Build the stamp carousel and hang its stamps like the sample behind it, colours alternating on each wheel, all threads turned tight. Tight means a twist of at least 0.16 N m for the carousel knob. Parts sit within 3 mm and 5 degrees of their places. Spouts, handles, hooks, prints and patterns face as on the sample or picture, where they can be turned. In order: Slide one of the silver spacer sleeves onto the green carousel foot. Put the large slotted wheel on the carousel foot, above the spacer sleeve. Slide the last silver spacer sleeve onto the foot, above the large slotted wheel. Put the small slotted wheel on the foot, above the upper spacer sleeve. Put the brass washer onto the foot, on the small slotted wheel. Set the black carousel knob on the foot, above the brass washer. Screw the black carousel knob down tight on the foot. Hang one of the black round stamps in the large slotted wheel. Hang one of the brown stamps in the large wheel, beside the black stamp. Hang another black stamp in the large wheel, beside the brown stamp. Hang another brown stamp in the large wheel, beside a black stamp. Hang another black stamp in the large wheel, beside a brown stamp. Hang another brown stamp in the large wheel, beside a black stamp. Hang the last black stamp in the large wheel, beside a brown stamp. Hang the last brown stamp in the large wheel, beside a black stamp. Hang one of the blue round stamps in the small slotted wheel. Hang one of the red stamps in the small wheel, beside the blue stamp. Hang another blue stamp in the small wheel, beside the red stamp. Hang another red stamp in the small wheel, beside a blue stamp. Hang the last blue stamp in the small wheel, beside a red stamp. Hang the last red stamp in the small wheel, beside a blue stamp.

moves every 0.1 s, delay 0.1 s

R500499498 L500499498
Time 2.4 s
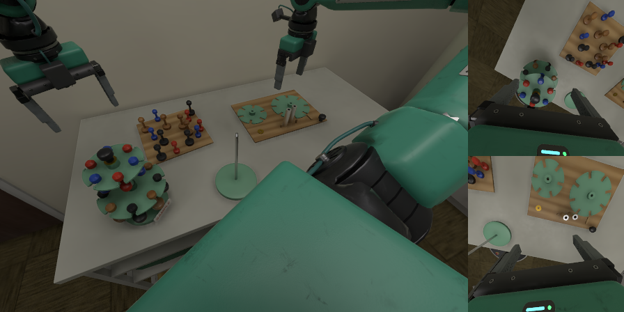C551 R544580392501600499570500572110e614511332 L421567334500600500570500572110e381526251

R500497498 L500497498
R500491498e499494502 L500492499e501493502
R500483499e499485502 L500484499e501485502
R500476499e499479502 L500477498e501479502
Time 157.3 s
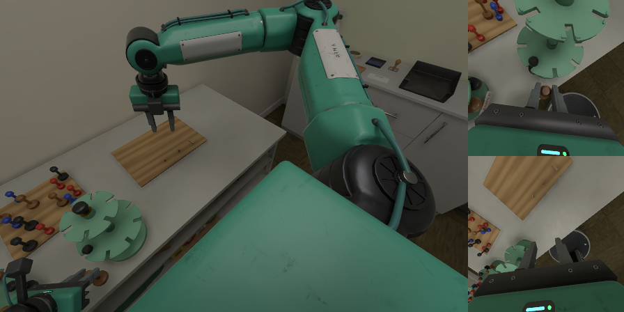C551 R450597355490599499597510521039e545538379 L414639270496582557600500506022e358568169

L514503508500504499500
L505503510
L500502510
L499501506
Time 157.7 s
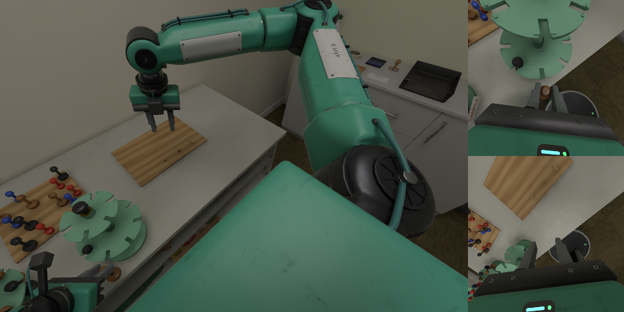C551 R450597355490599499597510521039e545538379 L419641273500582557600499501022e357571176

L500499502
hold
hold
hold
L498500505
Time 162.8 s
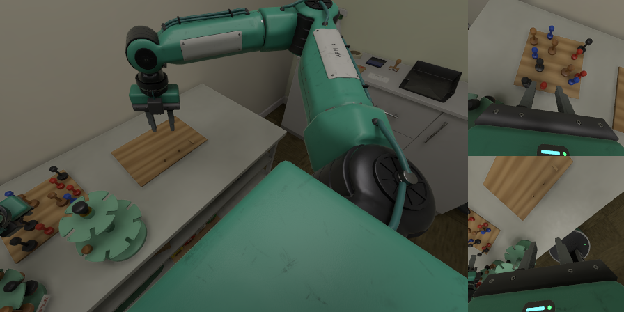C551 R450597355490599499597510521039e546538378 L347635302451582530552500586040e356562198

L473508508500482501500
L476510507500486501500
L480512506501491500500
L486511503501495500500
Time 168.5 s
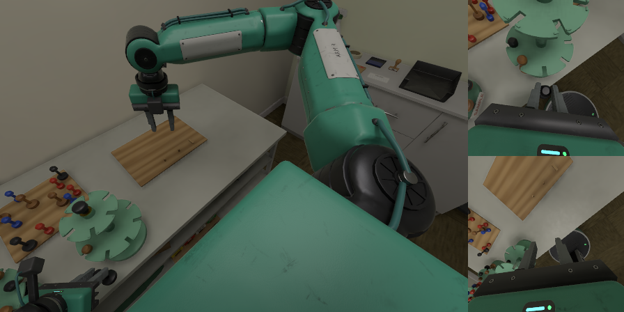C551 R450597355490599499597510521039e546538379 L418639271498582558600500503022e358569173

L500503510
L499500506
L499499502500500500500
hold
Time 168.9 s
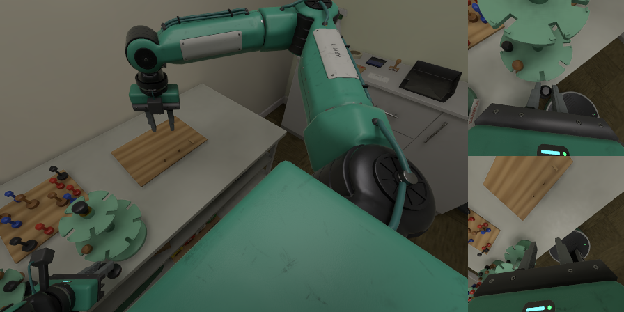C551 R450597355490599499597510521039e546538378 L419640274499582558600500501022e357571178

hold
hold
L498499505
L496499512
L495500516
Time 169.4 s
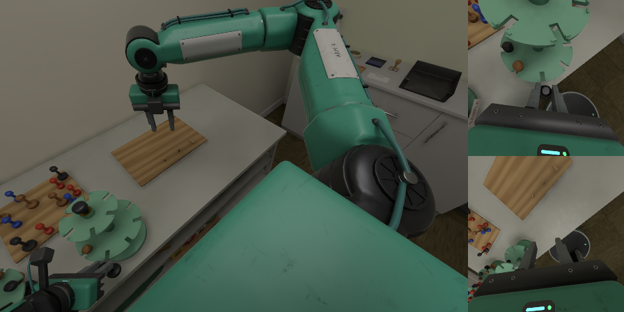C551 R450597355490599499597510521039e546538379 L418640275499582558600500501022e357570179

L495500516
L495499514
L495499512500501500500
L490499506500503500500
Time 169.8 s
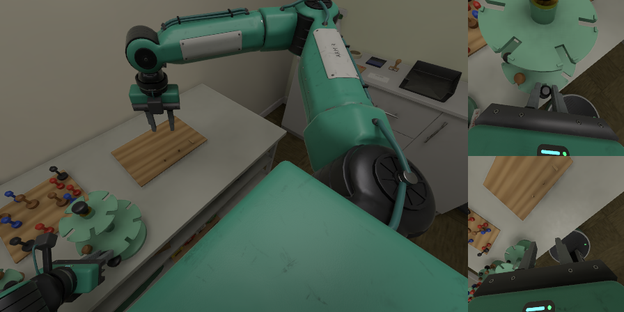C551 R450597355490599499597510521039e546538378 L416640282499582557600500501022e356570184

L485499500500506500500e499485490
L481499498500508500500e499481486
L480500499500509500500e499481488
L480500502500508500500e499483492
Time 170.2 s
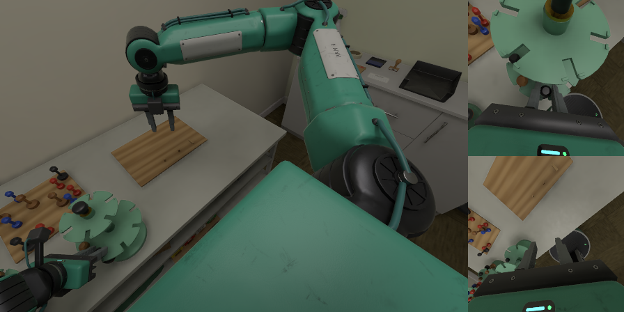C551 R450597355490599499597510521039e546538379 L410641284504582557600500493022e356565181

L483500504500507500500e499486497
L488501504500505501500e499491501
L493502502500503501500e499495502
L497501501e499497502
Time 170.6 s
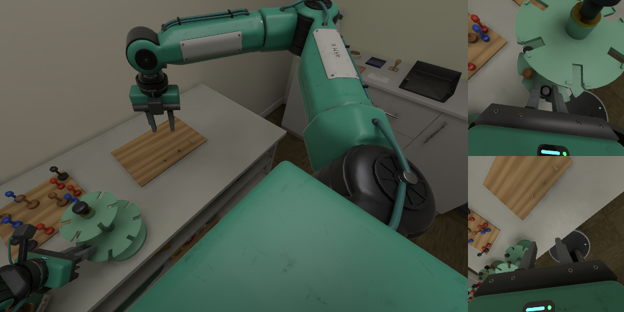C551 R450597355490599499597510521039e546538379 L403641285510582556599500483022e356559179

L500500500501501500515
hold
L501499499500500500500
hold
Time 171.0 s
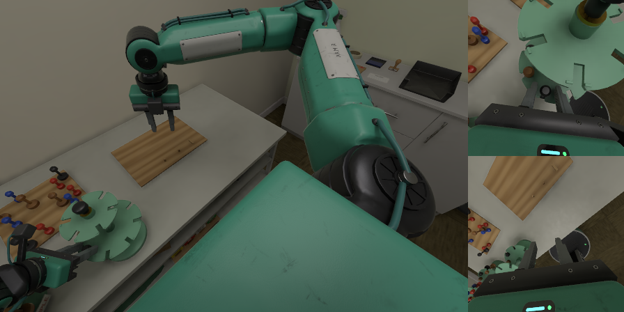C551 R450597355490599499597510521039e546538379 L402642285511582557598500481037e356559179

hold
L501500499
hold
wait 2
L500491494
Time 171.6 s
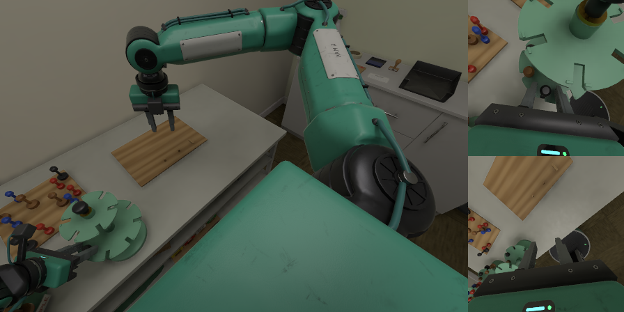C551 R450597355490599499597510521039e546538379 L402642285511582557598500482037e356559179

L498483489500500500503
L494476486500498500500
L489475488500496500500
L482480499500493500500
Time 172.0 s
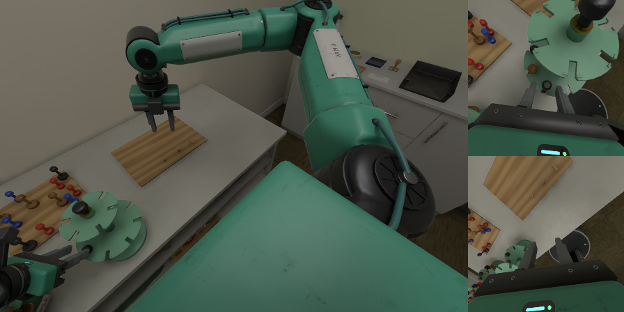C551 R450597355490599499597510521039e546538379 L400635281510582557599500484040e357555173

L475488510500491500500
L466496523500488500500e497495515
L459500531500486500500e496497525
L457504535500486500500e496501531
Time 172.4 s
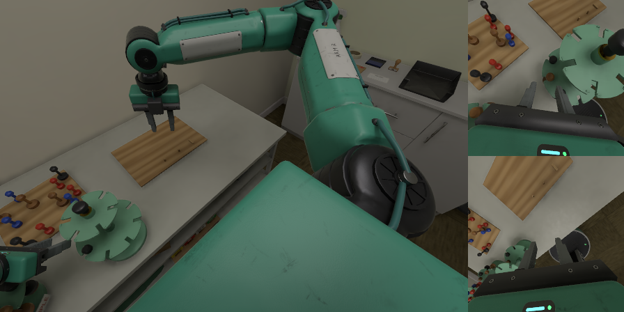C551 R450597355490599499597510521039e546538379 L387631287501582557600500498040e357552172

L457505536500485500500e496504531
L457506536500485501500e497507533
L457505536500485501500e498507535
L457507535500485501500e500506538
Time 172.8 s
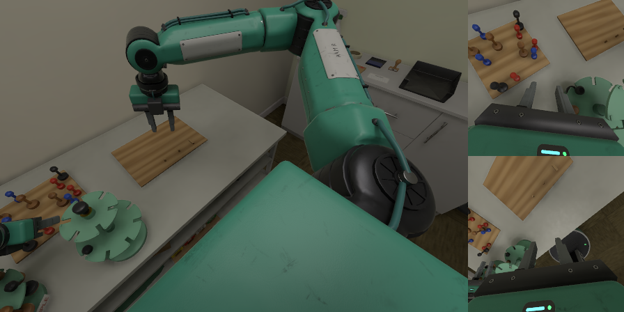C551 R450597355490599499597510521039e546538379 L369633302489582556598500519040e355553185

L457506536501485500500
L460507533501486500500
L464506530500488501500
L473509524500491501500
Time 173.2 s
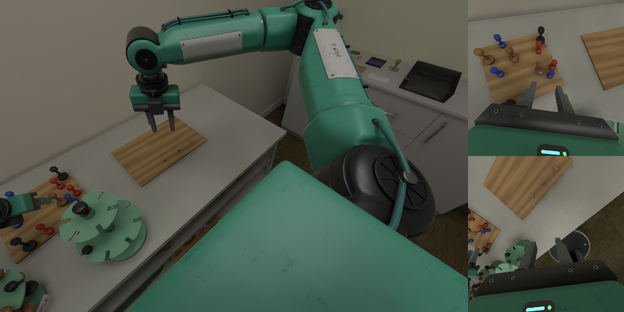C551 R450597354490599499597510521039e546538378 L351637317478582553592499539040e356556199

L481512519500494501500
L489512512
L495509507
L499505503501500500500
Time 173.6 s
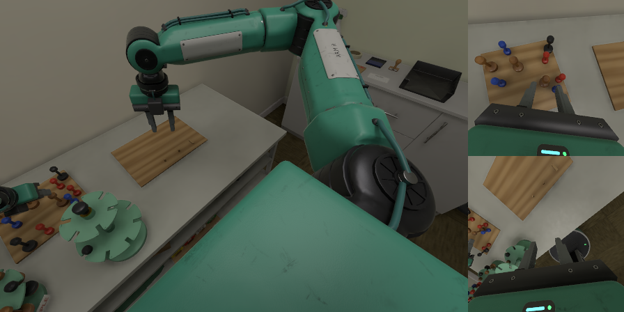C551 R450597354490599499597510521039e546538378 L344641324474582551589500545040e357559209

hold
hold
hold
L499505502
L497511506
